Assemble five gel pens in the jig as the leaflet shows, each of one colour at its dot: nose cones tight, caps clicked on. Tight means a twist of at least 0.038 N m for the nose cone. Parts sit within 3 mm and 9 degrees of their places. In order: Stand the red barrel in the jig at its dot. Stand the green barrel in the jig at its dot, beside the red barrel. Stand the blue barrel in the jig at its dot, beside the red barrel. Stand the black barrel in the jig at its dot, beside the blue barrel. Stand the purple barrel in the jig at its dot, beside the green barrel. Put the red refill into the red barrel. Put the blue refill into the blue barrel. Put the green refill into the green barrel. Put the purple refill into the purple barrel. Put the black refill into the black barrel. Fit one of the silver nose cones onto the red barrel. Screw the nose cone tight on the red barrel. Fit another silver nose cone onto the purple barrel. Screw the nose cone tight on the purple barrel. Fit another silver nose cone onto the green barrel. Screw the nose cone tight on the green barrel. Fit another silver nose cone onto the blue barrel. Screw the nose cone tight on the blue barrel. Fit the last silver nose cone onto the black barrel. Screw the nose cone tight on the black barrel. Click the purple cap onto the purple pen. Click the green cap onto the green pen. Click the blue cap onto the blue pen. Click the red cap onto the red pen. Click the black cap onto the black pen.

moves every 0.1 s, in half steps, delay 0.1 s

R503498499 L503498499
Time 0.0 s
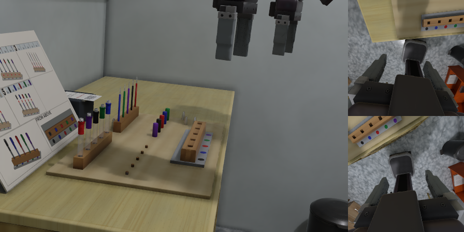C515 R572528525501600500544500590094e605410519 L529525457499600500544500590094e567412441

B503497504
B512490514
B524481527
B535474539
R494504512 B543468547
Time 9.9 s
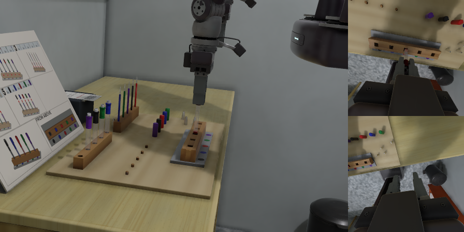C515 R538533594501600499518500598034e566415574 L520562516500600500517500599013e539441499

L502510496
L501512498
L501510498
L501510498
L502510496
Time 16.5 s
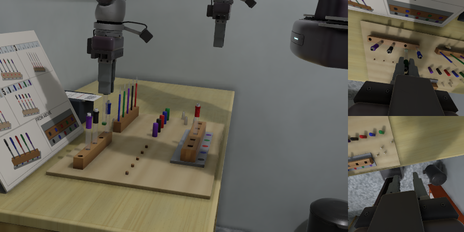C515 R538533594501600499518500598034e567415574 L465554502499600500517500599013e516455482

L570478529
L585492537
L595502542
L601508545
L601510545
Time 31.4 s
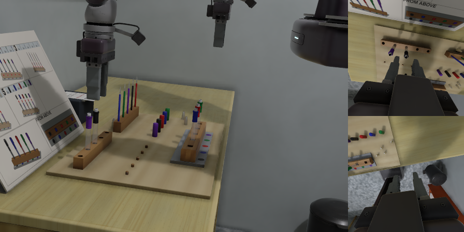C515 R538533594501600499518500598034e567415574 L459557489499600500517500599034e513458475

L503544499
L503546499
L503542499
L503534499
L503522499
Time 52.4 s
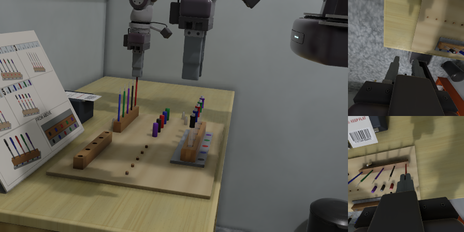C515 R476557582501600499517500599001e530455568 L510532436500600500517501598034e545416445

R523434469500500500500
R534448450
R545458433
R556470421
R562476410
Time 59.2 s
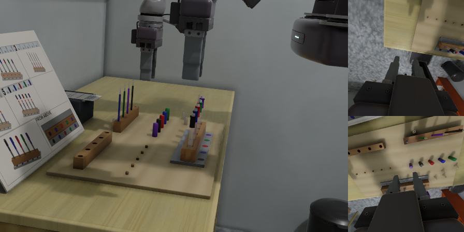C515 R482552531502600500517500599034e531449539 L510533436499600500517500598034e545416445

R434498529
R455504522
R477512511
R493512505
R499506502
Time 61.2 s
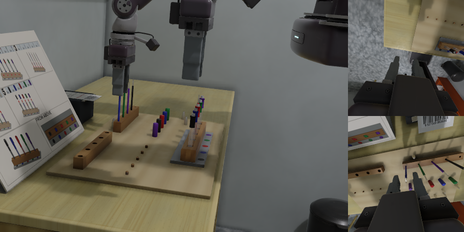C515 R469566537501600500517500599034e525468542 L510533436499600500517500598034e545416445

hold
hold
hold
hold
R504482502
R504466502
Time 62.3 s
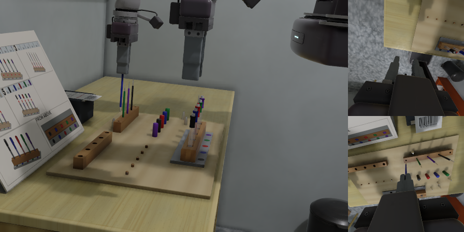C515 R471548535500600500516500599001e529452541 L510533436500600500517500598034e545416445

R557454464
R570462455
R579470446
R585476444
R587476444
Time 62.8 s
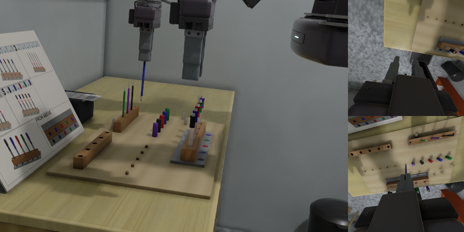C515 R489539523500600500516500599001e540435534 L510533436500600500517500598034e545416445

R588478442
R588478442
R587478444
R584480446
R573486454
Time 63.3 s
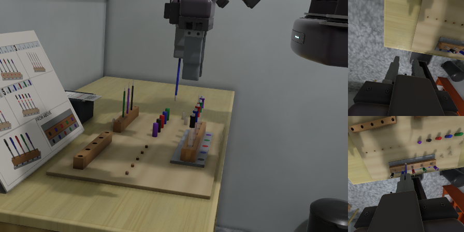C515 R510534508500600500516500599001e553424527 L510533436500600500517500598034e545417445

R558494465
R536504478
R519510489
R508510497
hold
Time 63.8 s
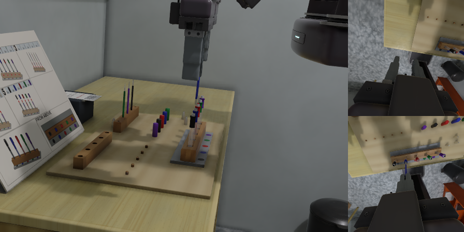C515 R518535502500600500516500599001e557423523 L510533436500600500517500598034e545417445

hold
hold
R504500502
R504504502
R504508502
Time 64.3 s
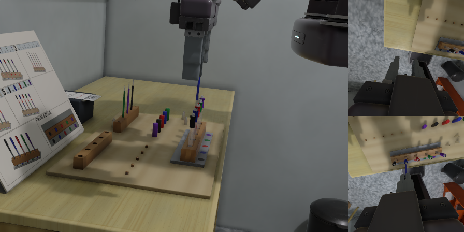C515 R519535502501600500516500599001e556423523 L510533436499600500517500598034e545417445

R502510501
R502508501
R504504502
hold
hold
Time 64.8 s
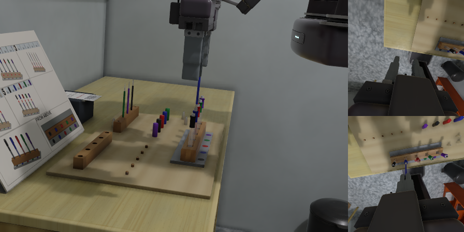C515 R519537502501600500516500599001e556424523 L510533436499600500517500598034e545417445

R502500501
R502514501
R501532503
R501554503
R502572501
R502574501
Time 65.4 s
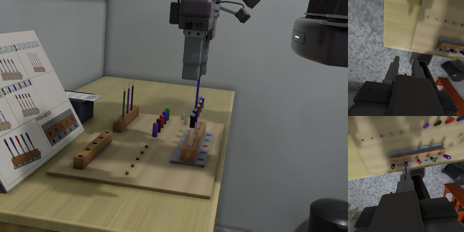C515 R518546502501600500516499599001e550432520 L510533436499600500517500598034e545417445

R504564502
R503550504
R501538503
R502526501
R502516501
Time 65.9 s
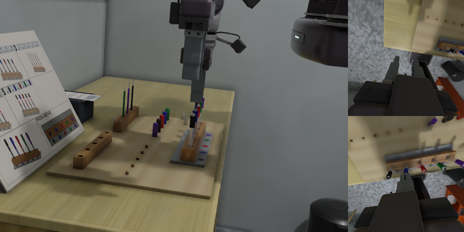C515 R518561503501600500516499599001e545441517 L510533436499600500517500598034e545416445

hold
hold
hold
hold
R504500502500500500533
hold
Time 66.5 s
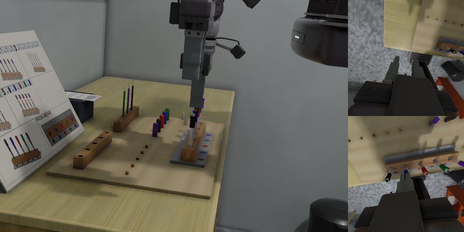C515 R518562502501600500516500599001e545442517 L510533436499600500517500598034e545417445

R502498501
hold
hold
R503488504
R503474504
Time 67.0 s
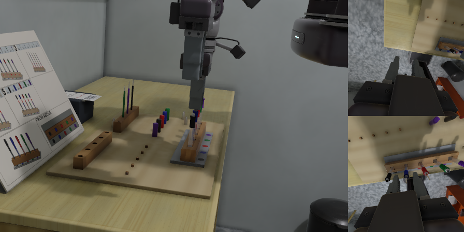C515 R518562502501600500516500599034e545441517 L510533436499600500517500598034e545417445

R494460508
R483452520
R466456536
R449468552
R436484564
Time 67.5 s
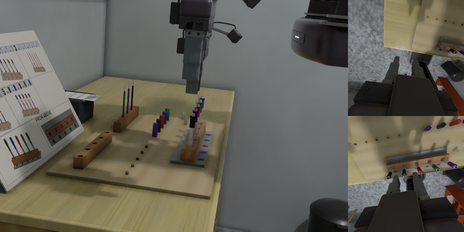C515 R513552508501600500516500599034e545435524 L510532436499600500517500598034e545417445

R430494572
R423496575
R422496577
R424496578
R424496578
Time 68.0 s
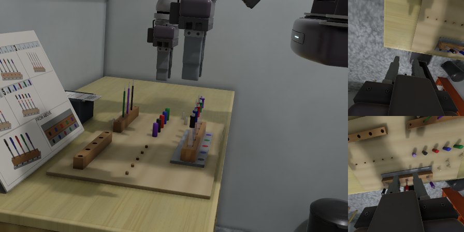C515 R493550526502600499516500599034e536441537 L510533436499600500517500598034e545416445

R425496576
R426496574
R432502566
R445512555
R466518536
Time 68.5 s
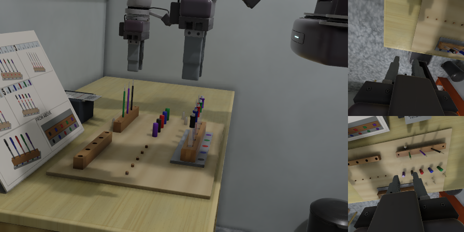C515 R474550545502600499516500599034e529453547 L510533436499600500517500598034e545416445

R484520519
R495514504
hold
hold
hold
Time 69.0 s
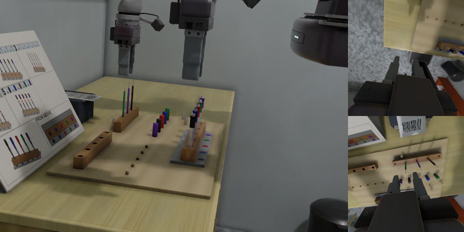C515 R471554548501600500516500599034e527457549 L510532436499600500517500598034e545416445

R502512501
R502526501
R502536501
R502538501
R504536500
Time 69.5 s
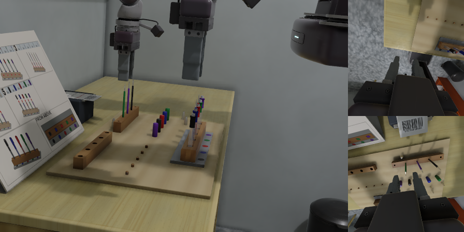C515 R470560548501600500516500599034e526462549 L510533436499600500517500598034e545416445

R503528499
R502518501
R502510501
hold
hold
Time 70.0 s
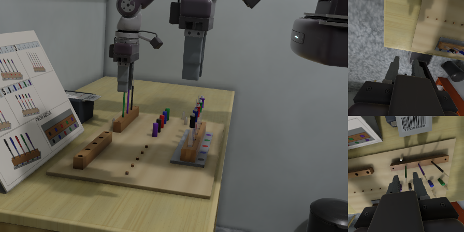C515 R471566548501600500516500599034e525466548 L510533436499600500517500598034e545416445

R502498501499500502466
hold
hold
hold
hold
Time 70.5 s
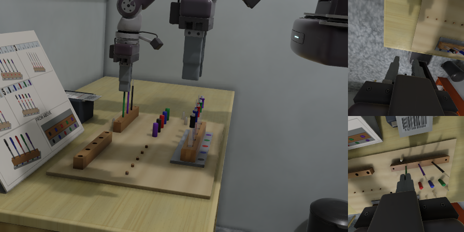C515 R470566548500600500516500599002e525466549 L510533436499600500517500598034e545416445

hold
R504480502
R504460502
R504432500
R507416499
R516416495
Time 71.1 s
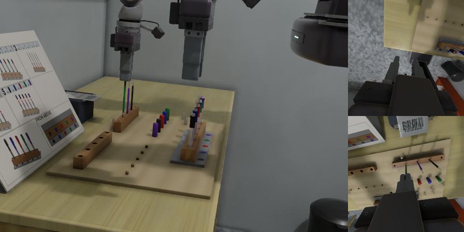C515 R471554548500600500516500599002e528455549 L510533436500600500517500598034e545416445

R530428490
R552442482
R572452474
R591462468
R601470464
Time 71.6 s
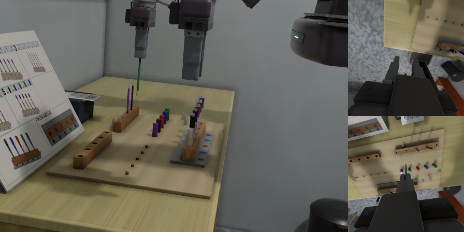C515 R485539543499600500516500599002e538436545 L510533436500600500517500598034e545416445

R608476461
R608480461
R608480461
R605480462
R593484467e545460483 Le502500501
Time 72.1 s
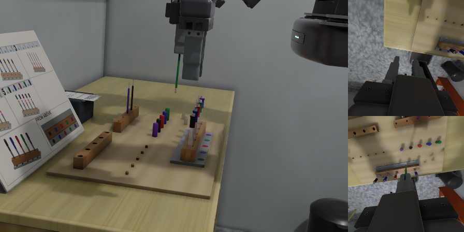C515 R512534532499600500516500599002e554421540 L510533436500600500517500598034e545417445

R576492474
R548504484
R524512492
R510510498
R506504501
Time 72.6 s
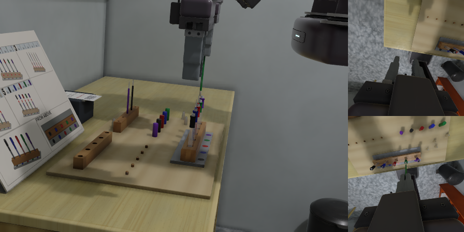C515 R523534528500600500516500599002e558418537 L510533436500600500517500598034e545417445

hold
hold
hold
R502504501
R502508501
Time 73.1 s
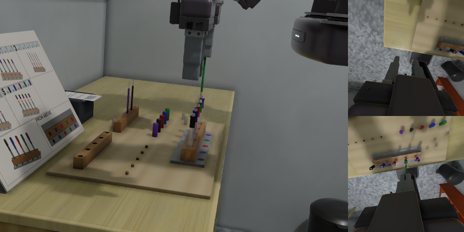C515 R523535528500600500516500599002e558418537 L510532436499600500517500598034e545417445

R504510502
R504508502
R502506501
R502502501
hold
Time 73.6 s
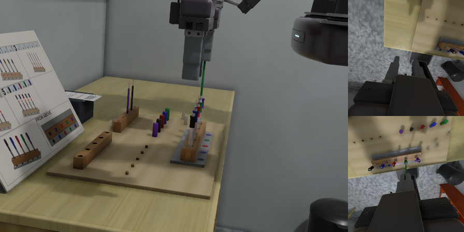C515 R523537528500600500516500599002e557419537 L510533436499600500517500598034e545417445

hold
R502514501
R502534501
R502556501
R502572501
R502572501
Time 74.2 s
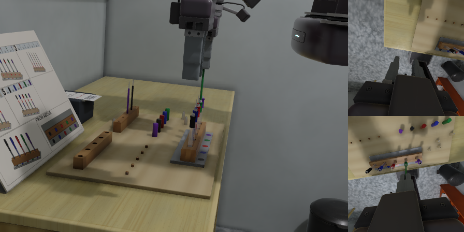C515 R523546528501600500516500599001e550427535 L510533436499600500517500598034e545417445

R504564502
R504550502
R504540502
R502526501
R502516501
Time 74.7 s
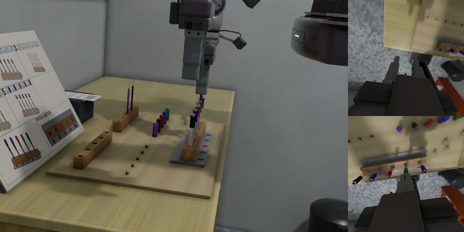C515 R523561528501600500516500599001e543437533 L510533436499600500517500598034e545417445

hold
hold
hold
R502498501500500500533
hold
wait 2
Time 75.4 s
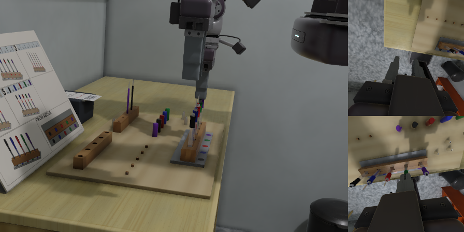C515 R523562528501600500516500599001e543438533 L510533436499600500517500598034e545417445

R504500502
hold
hold
R502498501
R502488501
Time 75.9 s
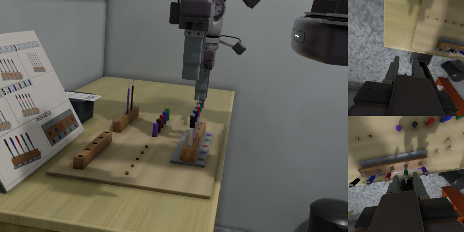C515 R523562528501600500516500599034e543438533 L510533436499600500517500598034e545417445

R502474501
R492460507
R477452518
R458456530
R435472543
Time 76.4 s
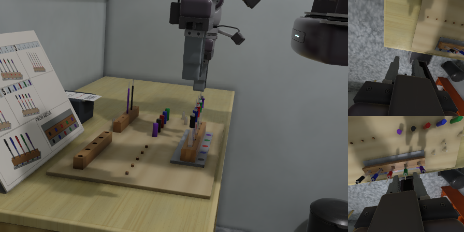C515 R520554530500600500516500599034e545432537 L510533436499600500517500598034e545417445

R416486554
R410494557
R408498561
R408498561
R406498560
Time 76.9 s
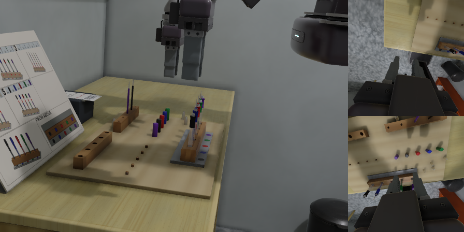C515 R497551544501600499516501599034e537439547 L509533436499600500517500598034e545417445

R406498560
R415502556
R429504547
R449510534
R472516519
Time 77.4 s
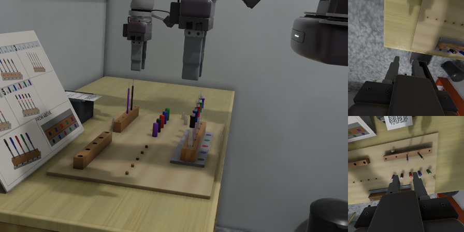C515 R475552558502600499516501599034e529452555 L510533436499600500517501598034e545417445

R490514506
R497506501
hold
hold
hold
